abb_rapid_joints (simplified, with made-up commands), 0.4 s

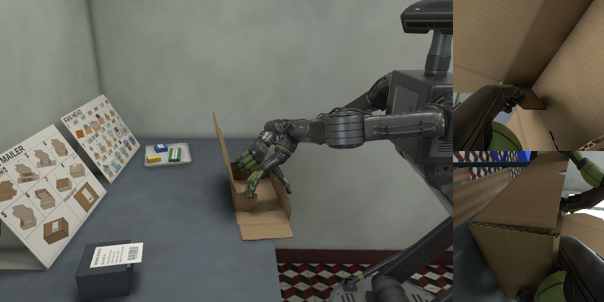R joints 41 33 -43 87 70 -42 -87, 614 -122 42, 77 6 -64, -8 100 1, 3, tips 14 33 123, 20 51 124, 3 52 124, -12 53 121, -28 50 109. L joints 89 12 -108 88 53 -95 82, 523 87 55, -11 43 -90, -98 -18 3, 96, tips 15 19 119, 23 -117 118, -1 -115 120, -13 -110 120, -28 -107 100. Torso joints 384. Base. Camera 609 1115 605, 5 -93 -36, -100 -4 -2
T_ROB_R: MoveAbsJ [40.8,33.4,-43.0,86.6,70.3,-42.4,-87.4], v10, fine, tool0;
T_ROB_R: g_MoveTo 3.2;
T_ROB_R: Set_thumb [14.1,33.4,123.5];
T_ROB_R: Set_index [19.9,51.0,124.4];
T_ROB_R: Set_middle [2.9,52.3,124.3];
T_ROB_R: Set_ring [-12.5,52.7,121.4];
T_ROB_R: Set_little [-28.3,50.2,108.7];
T_ROB_L: MoveAbsJ [89.0,11.7,-107.7,88.1,52.7,-94.6,82.2], v10, fine, tool0;
T_ROB_L: g_MoveTo 96.0;
T_ROB_L: Set_thumb [15.3,19.4,118.9];
T_ROB_L: Set_index [22.6,-116.7,118.4];
T_ROB_L: Set_middle [-0.6,-115.5,119.9];
T_ROB_L: Set_ring [-13.0,-109.5,120.2];
T_ROB_L: Set_little [-27.9,-106.6,100.4];
Set_torso [383.7];
Set_base [0.0,0.0,0.0];

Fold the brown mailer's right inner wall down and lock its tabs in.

T_ROB_R: MoveAbsJ [39.5,32.1,-43.6,83.0,71.8,-40.5,-91.1], v50, fine, tool0;
T_ROB_R: g_MoveTo 0.6;
T_ROB_R: Set_thumb [19.4,67.3,107.5];
T_ROB_R: Set_index [19.5,33.8,116.3];
T_ROB_R: Set_middle [4.9,43.3,119.3];
T_ROB_R: Set_ring [-11.7,47.7,119.5];
T_ROB_R: Set_little [-26.8,49.3,108.3];
T_ROB_L: MoveAbsJ [88.5,11.6,-107.7,86.9,53.5,-94.0,80.9], v20, fine, tool0;
T_ROB_L: Set_thumb [15.3,20.7,117.9];
T_ROB_L: Set_index [20.7,-113.6,119.7];
T_ROB_L: Set_middle [3.7,-115.2,120.6];
T_ROB_L: Set_ring [-12.0,-115.5,116.2];
T_ROB_L: Set_little [-27.9,-112.6,96.4];
Set_base [-0.1,0.0,0.0];
